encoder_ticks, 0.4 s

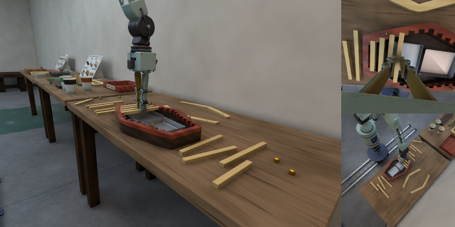R joints -1 45 109 0 26 4, 765 13 74, 0 0 -100, -6 -100 0, 17. Torso joints 144. Camera 273 -741 307, 64 71 -29, 75 -66 4
2037,2563,3290,2050,2341,2098,17,144

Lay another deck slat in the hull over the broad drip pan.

2037,2563,3291,2050,2340,2099,32,144
